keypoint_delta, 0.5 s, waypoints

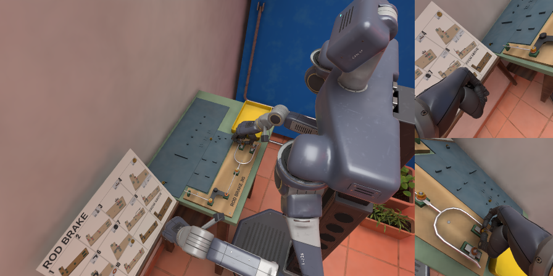R 154 983 800, -3 100 2, -95 -4 30, 4, tips 15 33 106, 21 60 108, 6 44 69, -10 42 62, -21 41 56. L -89 940 360, 0 100 0, 66 -1 -75, 0, tips 21 -44 80, 18 -47 124, 6 -44 74, -10 -40 66, -22 -39 60. Base. Camera 1005, 0 76 65, 100 0 0

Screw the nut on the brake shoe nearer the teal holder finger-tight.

R500500500496499502504499500t497509499i503489498m500500499r500500500l500500500 L500500500t500500500i500499500m500500500r500500500l500500500 B500500500
